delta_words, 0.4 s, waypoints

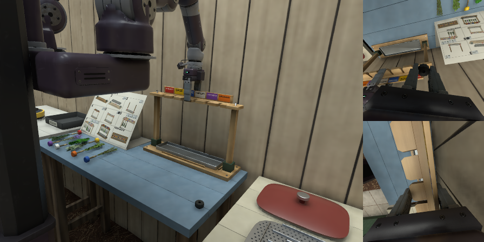R 54 159 991, -2 100 -2, 59 3 81, 61. L -172 65 1029, 22 95 23, -53 -8 84, 28. Base. Camera 1277, 1 26 96, 100 -5 0

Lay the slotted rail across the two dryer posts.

R down 4 tipaway 0 close 9 L right 0 ccw 1 close 10 B501499500
